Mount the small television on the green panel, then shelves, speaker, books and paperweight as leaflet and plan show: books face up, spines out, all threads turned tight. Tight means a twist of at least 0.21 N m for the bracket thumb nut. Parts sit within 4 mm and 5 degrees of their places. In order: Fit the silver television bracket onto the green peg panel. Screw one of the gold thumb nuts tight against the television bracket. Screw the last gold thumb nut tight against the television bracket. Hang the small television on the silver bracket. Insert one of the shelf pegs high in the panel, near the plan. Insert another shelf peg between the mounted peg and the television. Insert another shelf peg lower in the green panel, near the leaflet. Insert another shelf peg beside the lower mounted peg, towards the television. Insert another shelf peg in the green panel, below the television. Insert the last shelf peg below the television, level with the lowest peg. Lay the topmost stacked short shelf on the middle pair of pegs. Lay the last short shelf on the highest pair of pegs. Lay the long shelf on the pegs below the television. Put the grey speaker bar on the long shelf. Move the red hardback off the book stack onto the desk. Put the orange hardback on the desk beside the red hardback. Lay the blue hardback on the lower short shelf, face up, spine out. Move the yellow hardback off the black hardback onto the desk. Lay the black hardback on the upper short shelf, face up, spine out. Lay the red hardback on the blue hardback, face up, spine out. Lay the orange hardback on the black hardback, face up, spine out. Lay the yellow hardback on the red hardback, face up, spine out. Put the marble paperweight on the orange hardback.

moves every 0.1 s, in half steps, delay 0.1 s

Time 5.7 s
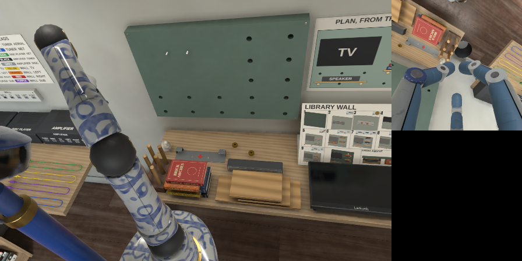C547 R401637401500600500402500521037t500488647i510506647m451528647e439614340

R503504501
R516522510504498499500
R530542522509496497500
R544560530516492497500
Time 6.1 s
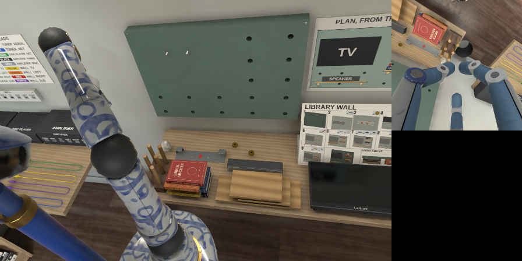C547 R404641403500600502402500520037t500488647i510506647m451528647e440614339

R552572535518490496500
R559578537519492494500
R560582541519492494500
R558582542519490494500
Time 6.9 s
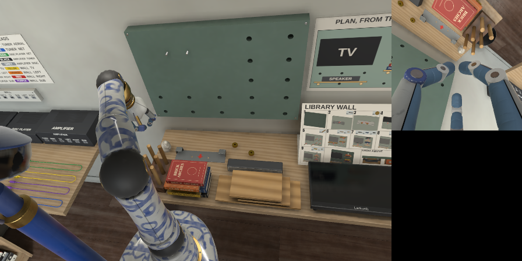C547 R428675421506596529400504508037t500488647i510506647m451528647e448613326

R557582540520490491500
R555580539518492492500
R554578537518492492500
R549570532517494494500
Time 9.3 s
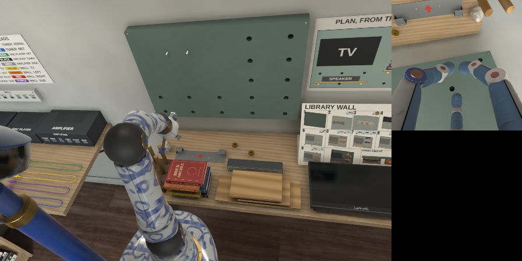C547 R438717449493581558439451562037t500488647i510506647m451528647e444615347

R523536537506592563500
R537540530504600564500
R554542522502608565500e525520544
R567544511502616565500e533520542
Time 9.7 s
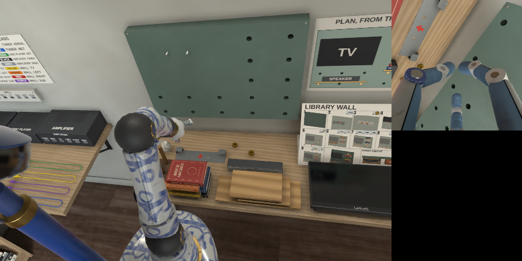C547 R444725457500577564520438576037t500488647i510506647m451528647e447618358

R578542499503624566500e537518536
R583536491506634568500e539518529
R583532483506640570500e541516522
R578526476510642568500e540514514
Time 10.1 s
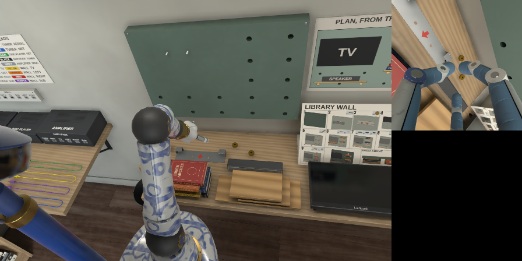C547 R462735456519581556594470513037t500488647i510506647m451528647e454622366

R568520471512642568500e539512508
R554516467511640564500e537510504
R542514467509634560500e537508503
R527512468508626556500e535508499
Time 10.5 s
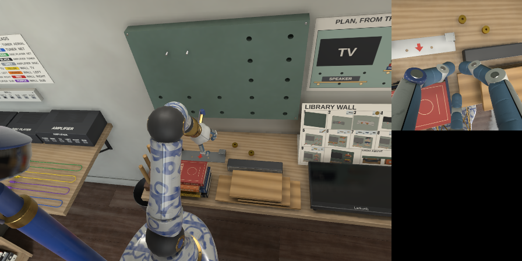C547 R476739449525589537558516420037t500488647i510506647m451528647e463625368

R516508472506614551500e532508496
R505504477502602544500e528508497
R498502482500588538500e527506498
R496500487500572532500e522506497
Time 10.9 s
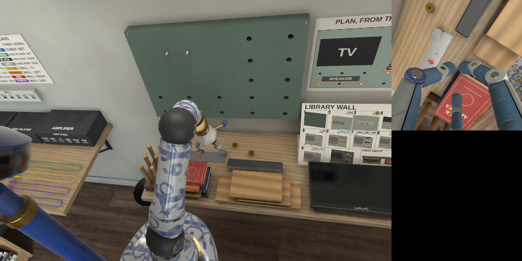C547 R479741443515596522472526407037t500488647i510506647m451528647e470627368

R494498489499556528500
R494498494499542522500
R495498497498526513500
hold
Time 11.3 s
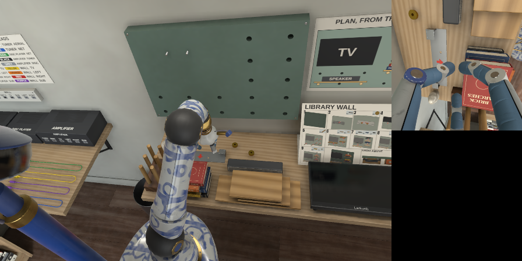C547 R477740441505598518435516426037t500488647i510506647m451528647e474627367

hold
R500500500500500500500
hold
R503504503
R511520522494500502500e530528526
R522540541490500501500e556556547
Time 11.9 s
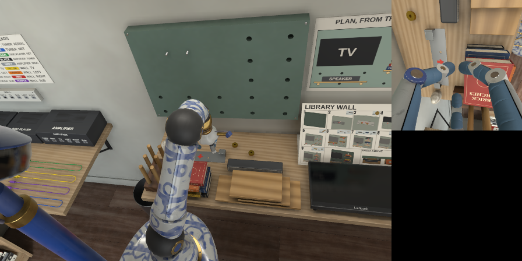C547 R477741441504598517433515427037t500488647i510506647m451528647e474628367

R533560554490500501500e556574560
R535570562492500503500e541582566
R534574565494500500500e529588568
R533578563494500500500e520592565
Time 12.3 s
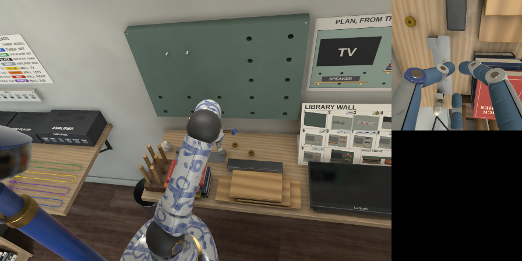C547 R483752452501600509432508427037t500488647i510506647m451528647e485643379

R532580557494500500500
R527580550496500499500
R522574541496500499500
R518566530
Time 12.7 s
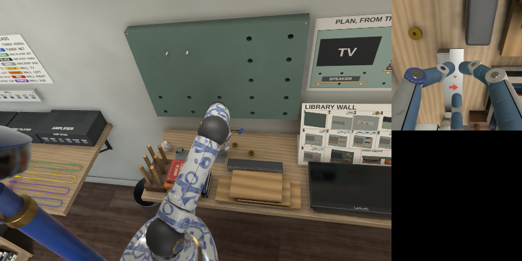C547 R490770464501600503432503426037t500488647i510506647m451528647e488664393

R511554520498500501500
R506540511498500501500
R502522506
hold
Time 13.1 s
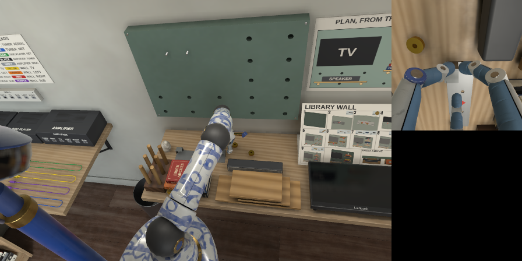C547 R492782469500600500432500427037t500488647i510506647m451528647e488678398

hold
hold
hold
hold
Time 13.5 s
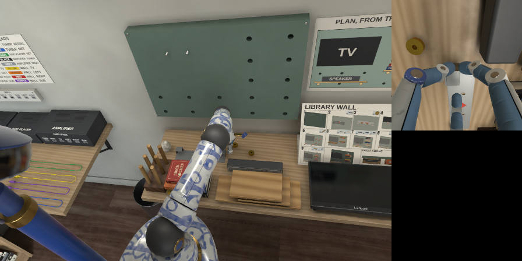C547 R492783469500600500432500426037t500488647i510506647m451528647e488678399

R501498502
R501498504
hold
R501498502
hold
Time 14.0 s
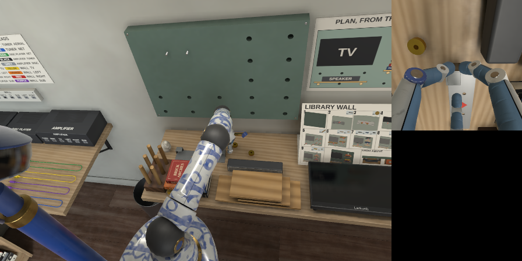C547 R493783469500600500432500426037t500488647i510506647m451528647e488679399

hold
R492512507
R485526513
R489532510498500501500
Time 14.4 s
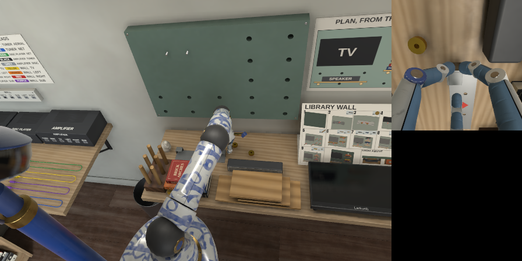C547 R492784471500600500432500426037t500488647i510506647m451528647e487680399

R495530504
R498530501
R500526500
R500516500
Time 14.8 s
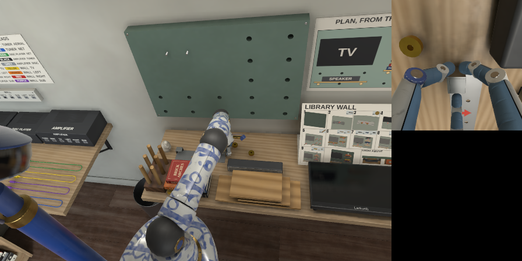C547 R490791471499600499432499426037t500488647i510506647m451528647e486686401

hold
R500500500
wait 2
R496502501501498497500
R492504503
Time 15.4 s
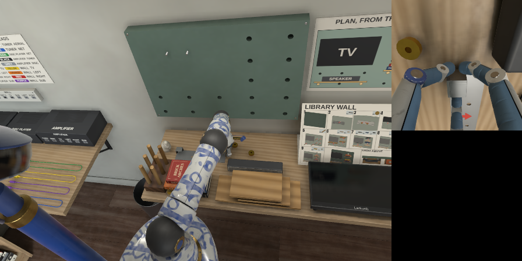C547 R490792472500600500432499427037t500488647i510506647m451528647e486688402

R494504502
hold
hold
hold
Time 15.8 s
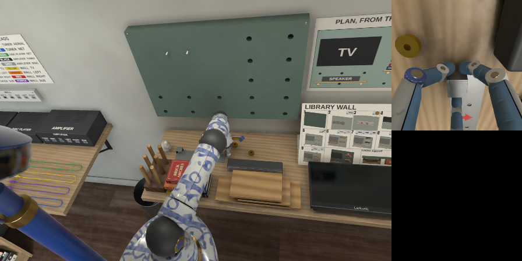C547 R490793472501600500433501426037t500488647i510506647m451528647e485688402

Rm515492500
Rm508495503
Rm507496503
Rm507496503
Rm509495502
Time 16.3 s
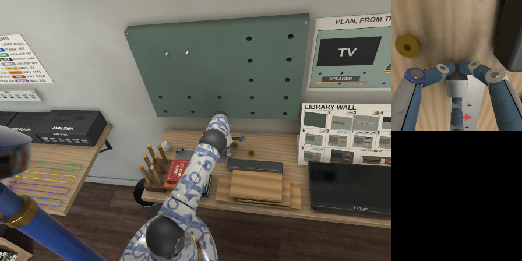C547 R489793472501600500433501426031t500488647i510506647m460523649e485688402

Rm510494501
Rm511494500
Rm511493499
Rm512493499
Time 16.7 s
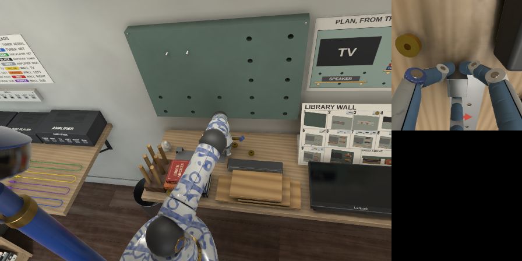C547 R489793472501600500433501426024t500488647i510506647m469518651e485688402

Rm512493498
Ri499500499m513492498
hold
Rt500502499i497501498m512493495
Rt500503499i496502498m514492497
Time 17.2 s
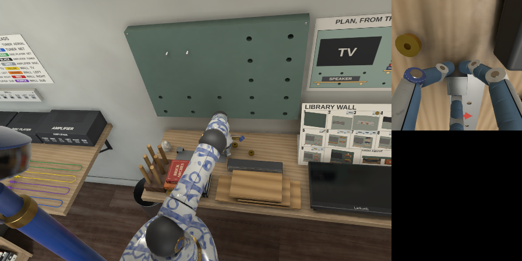C547 R489793472501600500433501426021t500487647i511505647m474515651e485688402

Rt500504499i495503498
Rt500505498i494504498
Rt500506498i493504499
Rt500506497
Ri492504500
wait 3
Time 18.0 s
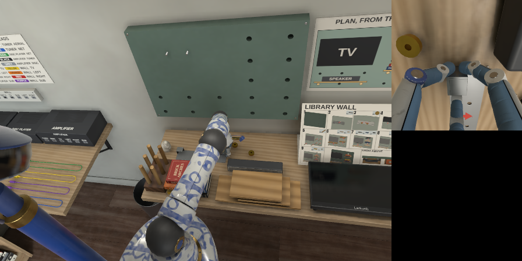C547 R490793472501600500433501426019t500489647i510506648m474515651e485688402

R494476500497500491500
R490448501496500480500
R487428504496500474500
R487422504494500470500
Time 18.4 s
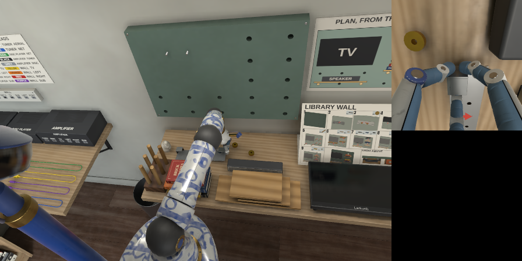C547 R489786472511599498433506426020t500489647i510506648m474515652e481683403

R485422505493500466500
R483426506493500466500
R481436506492500471500
R485448505494500475500
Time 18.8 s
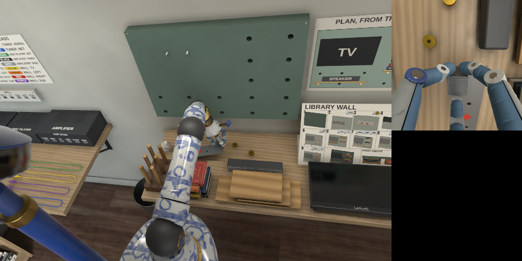C547 R486771473535594493436518425020t500489646i510507648m473516652e469673405

R491470503
R496488501499500496500
hold
hold
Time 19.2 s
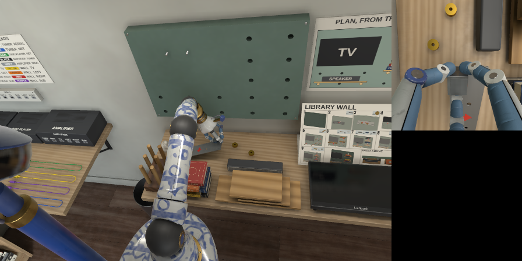C547 R484766473543590491438522424020t500489646i510507648m473516652e462672406

hold
hold
hold
R499500498
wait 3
R492482503496502489500
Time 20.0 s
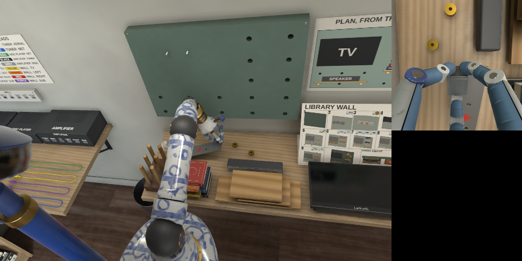C547 R484766473543590491438522424020t500489646i510507648m473516652e463672406

R485466507495500478500
R478458511493498473500
R475458515492496469500
R472462522492492469500
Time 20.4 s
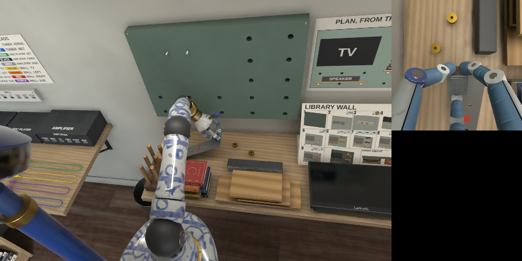C547 R482760474554583488441527423020t500489646i510507649m473516652e456674408

R471464527492490471500
R474470523494490475500
R478476522495490478500
R487486513497494486500
